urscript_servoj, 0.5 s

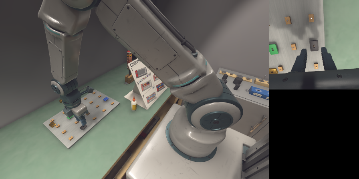R joints -28 43 -10 111 14 27 -84, 506 159 71, 0 -1 -100, -100 -3 0, 31. Torso joints 587. Base. Camera 82 300 562, 46 -63 -62, -80 -60 1
servoj([-0.4803, 0.7480, -0.1695, 1.9431, 0.2386, 0.4695, -1.4575])
rq_move(182)
set_torso([0.587])
set_base([0.000, 0.000, 0.0000])

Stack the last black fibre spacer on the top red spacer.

servoj([-0.4753, 0.7807, -0.1552, 1.9366, 0.2439, 0.4399, -1.4558])
set_base([0.000, 0.000, -0.0001])
